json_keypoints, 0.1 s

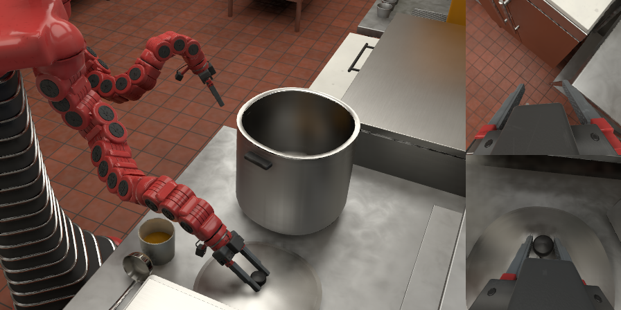R 494 -788 53, 55 -56 -62, -71 -70 0, 44. L 641 42 63, 41 -10 -90, -2 -99 10, 80. Camera 112 -1667 1227, 26 74 -63, 95 -32 1
{"right": {"points": [428.0, -721.3, 127.1, 517.1, -765.9, 53.1, 471.9, -810.5, 52.8]}, "left": {"points": [591.8, 54.0, 171.6, 640.4, -7.8, 68.1, 642.5, 91.6, 58.0]}}

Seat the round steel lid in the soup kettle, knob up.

{"right": {"points": [427.8, -721.2, 145.0, 513.2, -769.4, 70.9, 475.0, -807.0, 70.7]}, "left": {"points": [592.0, 53.8, 171.6, 640.5, -8.0, 68.0, 642.6, 91.5, 57.9]}}
